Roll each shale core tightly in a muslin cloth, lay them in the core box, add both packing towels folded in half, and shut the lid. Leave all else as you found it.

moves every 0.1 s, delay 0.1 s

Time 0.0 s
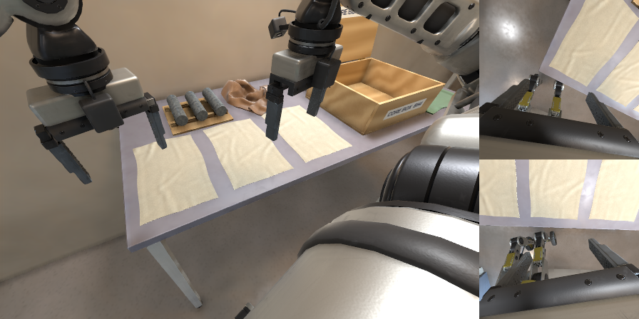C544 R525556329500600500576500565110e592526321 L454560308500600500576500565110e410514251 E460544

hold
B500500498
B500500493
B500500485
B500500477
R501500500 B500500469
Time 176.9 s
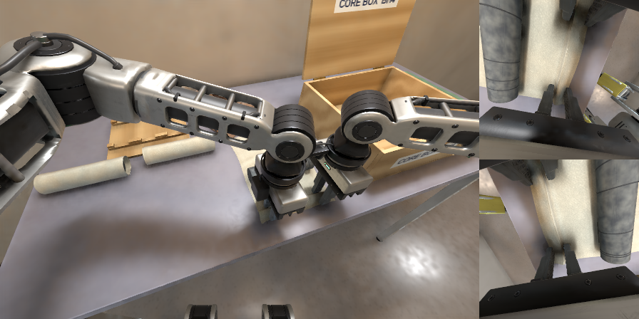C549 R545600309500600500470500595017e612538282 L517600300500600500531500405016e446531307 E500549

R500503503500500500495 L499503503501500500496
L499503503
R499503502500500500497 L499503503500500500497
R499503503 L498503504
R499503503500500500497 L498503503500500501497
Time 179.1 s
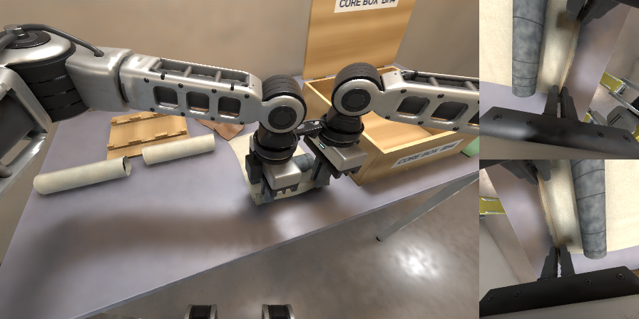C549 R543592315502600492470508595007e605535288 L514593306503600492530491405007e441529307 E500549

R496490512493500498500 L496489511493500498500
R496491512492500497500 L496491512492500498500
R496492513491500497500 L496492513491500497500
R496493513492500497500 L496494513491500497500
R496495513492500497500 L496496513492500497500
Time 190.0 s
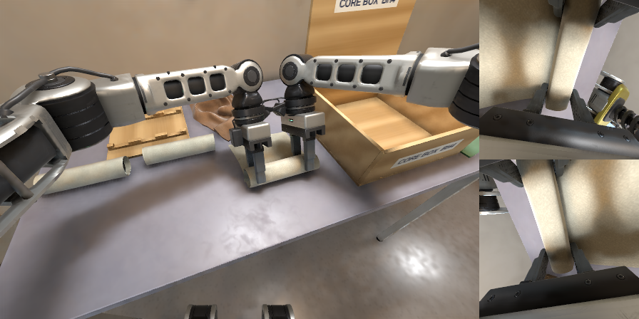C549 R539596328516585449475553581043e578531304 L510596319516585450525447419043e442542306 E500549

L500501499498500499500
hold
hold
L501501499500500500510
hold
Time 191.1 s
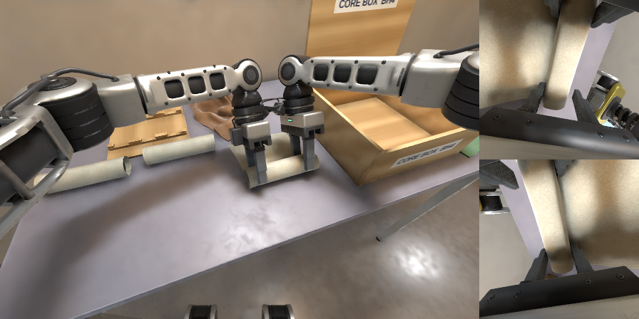C549 R539596328516584448475554580043e577532305 L511595318517584448525446420054e442542307 E500549

hold
hold
L500498502501500501500
L499496503503500501500
L498493504506500502500
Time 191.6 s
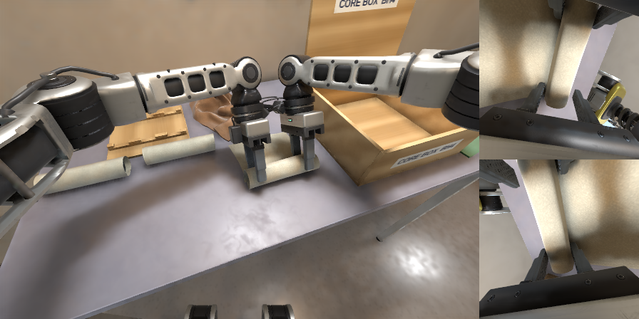C549 R539596328516584448475554580043e577532304 L510595320516585450526447419055e442541307 E500549

L498491505508500502497
L499490505510500503500
L499491504512500504500
L500491501513500504494
L501491498513500504488e496481501
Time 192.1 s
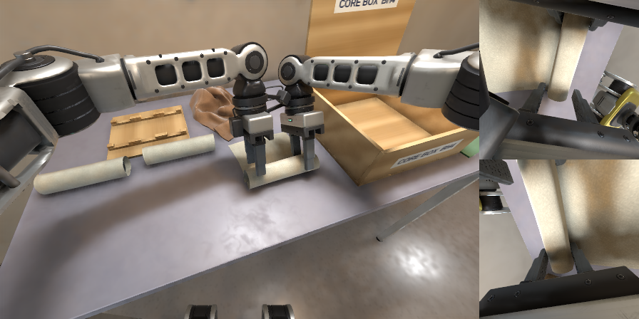C549 R539596328516584448475554580043e577532305 L510590322511594468528466410046e439534307 E500549

L501493495512500504500
L502495493512500504487
L503498491512500504500
L503500489511500504488
L503501488510500503500
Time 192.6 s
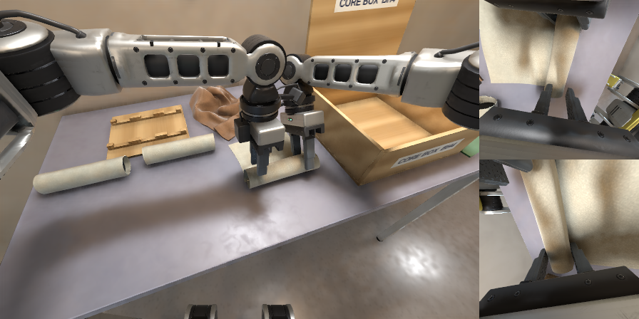C549 R539596328516584448475554580043e577531305 L511587317503599490530490405015e439526307 E500549

L503502489509500503497
L503502493506500502500
L502503497503500501500
L500505499
L500506499
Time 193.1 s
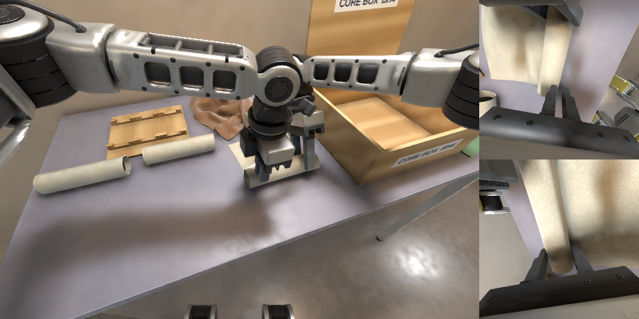C549 R539596328516584448475554580043e577531304 L512588314500600500530500405012e440524307 E500549

L500505499
L500504500
hold
L500502500
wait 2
R500501499499500500510
hold
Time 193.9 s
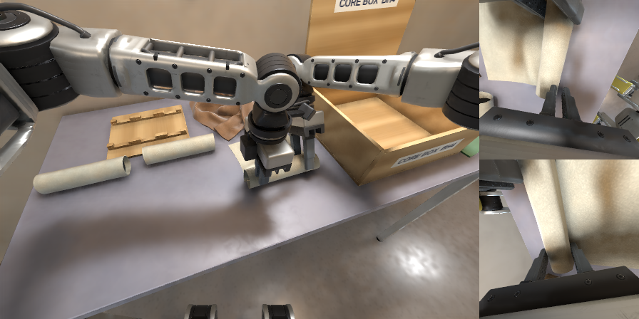C549 R539596328516584448475554580043e577531305 L512590314500600500530500405012e440525307 E500549

R500501500499499500506
hold
R500503501500500500504
R500500501
R500500502
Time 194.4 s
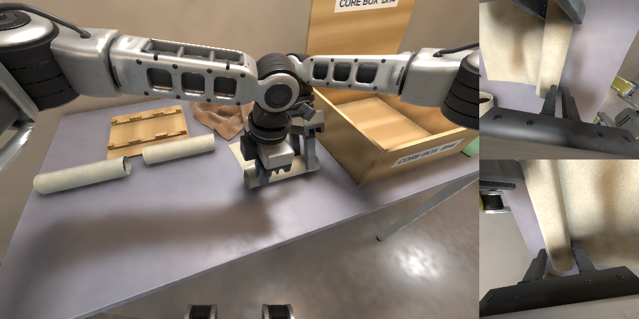C549 R539595328516584448475555580054e577531305 L512590314500600500530500405012e440525307 E500549

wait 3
R500501501
hold
hold
R500499502502500501500
R499496504504500501500
R499493505506500502500
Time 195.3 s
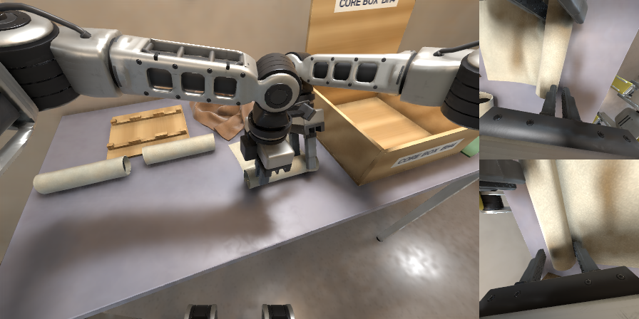C549 R539595329516585449474553581055e577530304 L512590314500600500530500405012e441525307 E500549

R498491505508500502497
R498490505510500503500
R499490504511500504494
R500491501512500504500
R501492497513500504494
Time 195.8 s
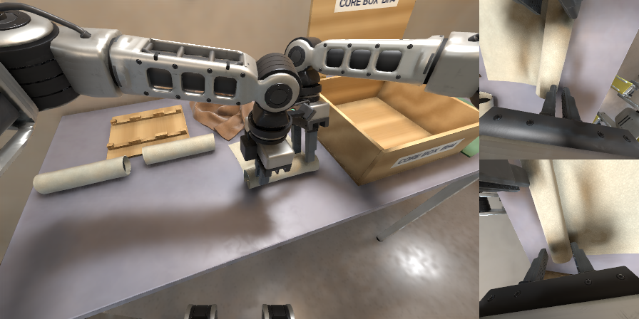C549 R538590331511593465472537589046e585525301 L512590314500600500530500405012e441525307 E500549

R501493495513500504500e524488487
R502495494513500504487
R503498491511500504500
R504500488510500504488
R504501488510500503500
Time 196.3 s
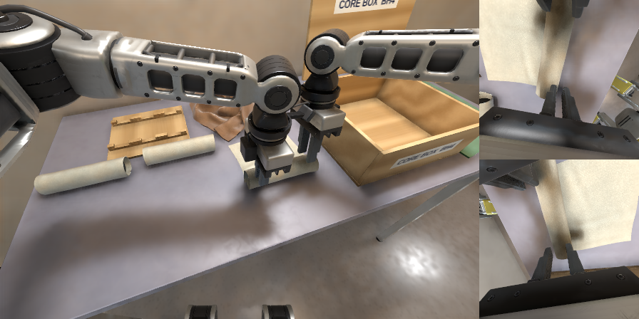C549 R539588327504599488470513595016e598522294 L512591314500600500530500405012e441525307 E500549

R503501490509500503497
R502503493506500502500
R501504497503500501500
R501505499
R501506499
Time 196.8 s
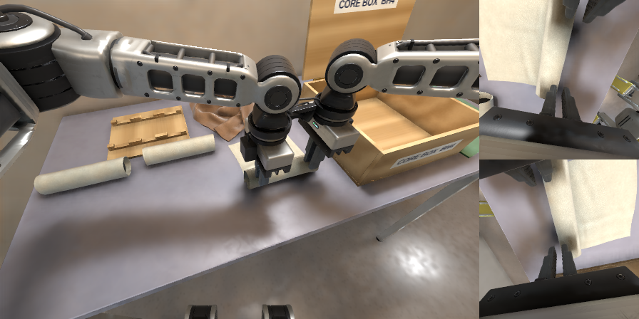C549 R540589323500600500470500595012e603523290 L512591314500600500530500405012e441525307 E500549

R501506499
R500504500
hold
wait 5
R500501501 L500502501
R500501503 L499501502
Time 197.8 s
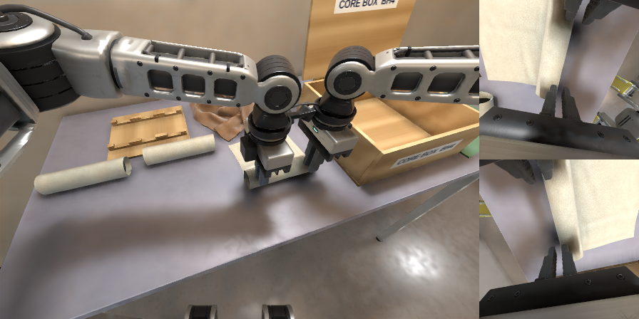C549 R540591323500600500470500595012e603524290 L512591314500600500530500405012e441525307 E500549

R499501505 L499501504
R498501506 L498501507
R498501507 L498501508
R497501509 L497501509
R497502510 L497502510
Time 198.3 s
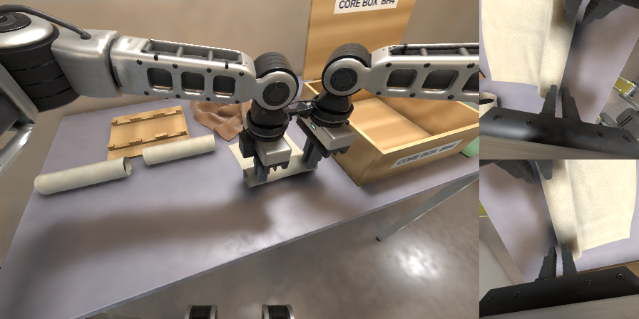C549 R540590325500600500470500595012e602524291 L511590316500600500530500405012e440526307 E500549

R497503510 L497502510
R497503509 L497502510
R497503509 L497502510
R497502510 L497502510
R497503510 L497502510
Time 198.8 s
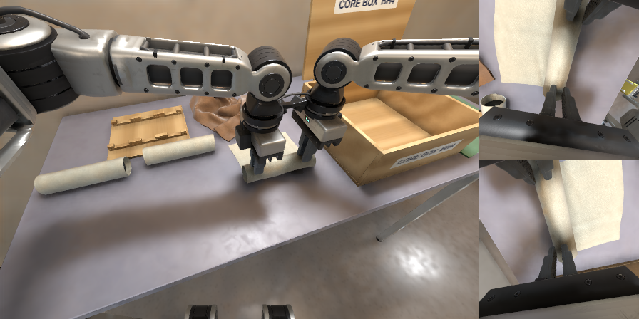C549 R538590331500600500470500595012e598524294 L509590322500600500530500405012e439526307 E500549

R497503510 L497502510
R498502509 L497502510
R498502509 L497502510
R497502510 L497502510
R497503510 L497502510
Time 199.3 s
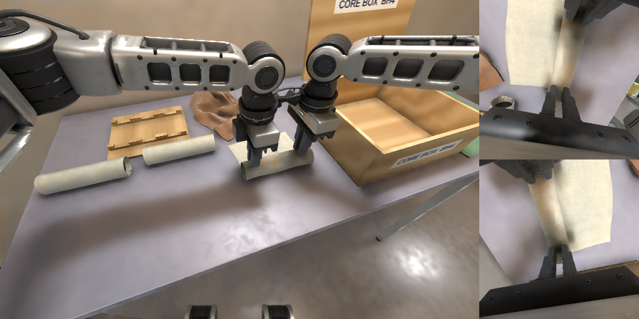C549 R536590336500600500470500595012e595525296 L508590327500600500530500405012e439527307 E500549

R497503510 L497502511
R497503510 L497502511
R497503510 L497502510
R497503510 L497503510
R497504510 L497503510
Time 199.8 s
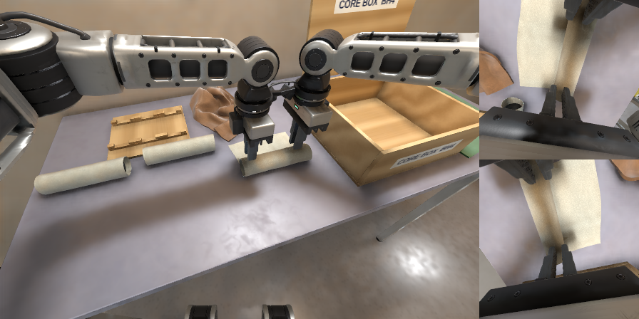C549 R535590342500600500470500595012e591525299 L506590332500600500530500405012e439528307 E500549

R497504509 L497503509
R498504508 L498503509
R499503506 L498503507
R499503504 L499503504
L499502502
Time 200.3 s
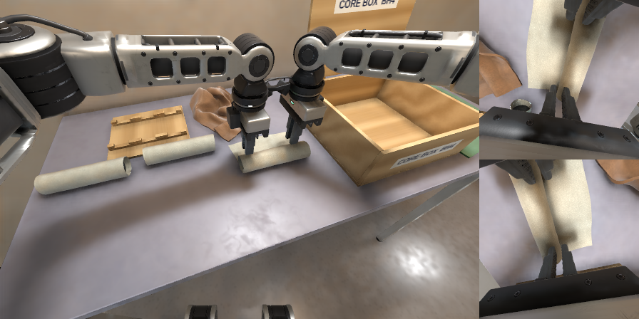C549 R533591346500600500470500595012e588526300 L505591337500600500530500405012e439528307 E500549

R500502501 L500502501
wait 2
L500502500
L500501500
R500500500 L500500501
R500498501 L500498501
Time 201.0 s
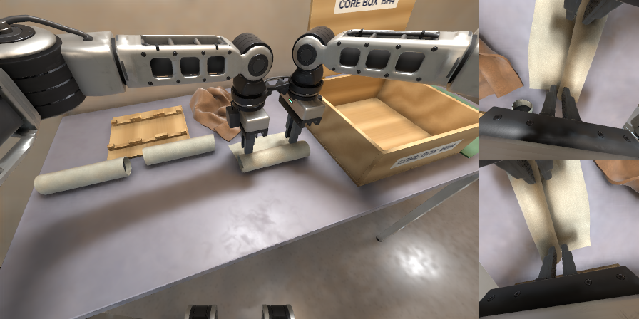C549 R533591346500600500470500595012e588526300 L504591337500600500530500405012e439528307 E500549

R500497500 L500496500
R501495497 L501494497
R502495493 L502495493
R504496487 L504496487
R505498482 L506497483
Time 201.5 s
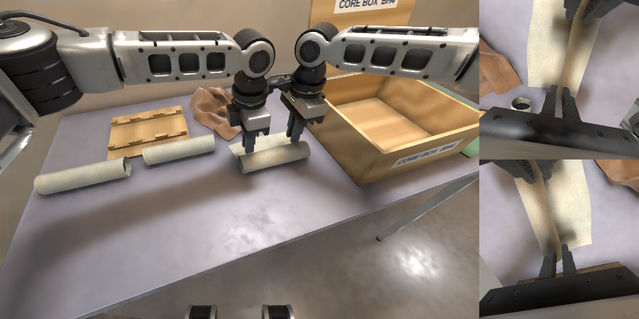C549 R534588343500600500470500595012e590525299 L505589334500600500530500405012e439527307 E500549

R507500480 L507499480
R506501481 L506502480
R504503486 L504503486
R503504491 L502504492
R502505496 L501505496
